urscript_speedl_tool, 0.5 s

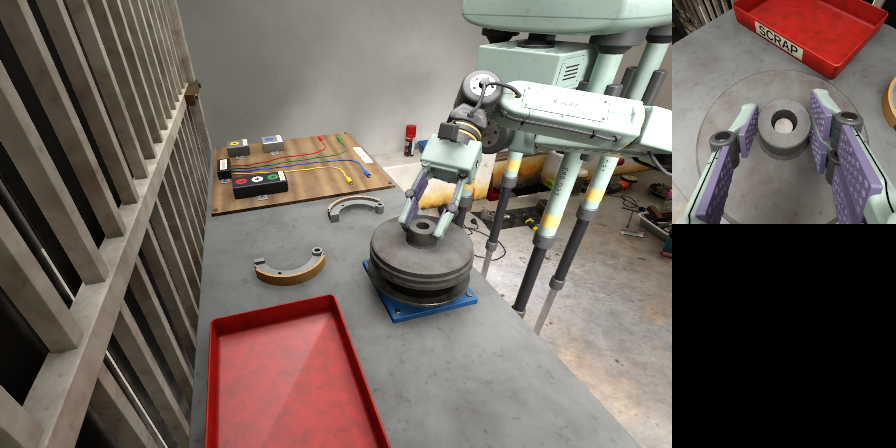R 131 311 463, -44 61 -66, -83 0 56, 43. Base. Camera 427, -2 55 83, 100 3 0

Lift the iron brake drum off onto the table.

speedl(in_tool([0.142, -0.080, -0.014, 0.09, 0.00, -0.08]), a=5)
rq_move(185)
set_base([0.000, 0.000, 0.000])
